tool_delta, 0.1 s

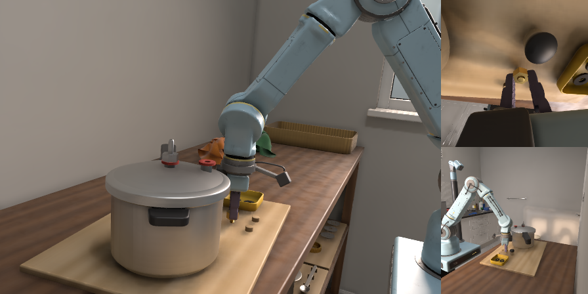R 50 296 758, -1 100 1, -1 -1 100, 20. Camera 335, 2 21 98, 100 -8 0

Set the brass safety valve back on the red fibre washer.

R500500493500500500480
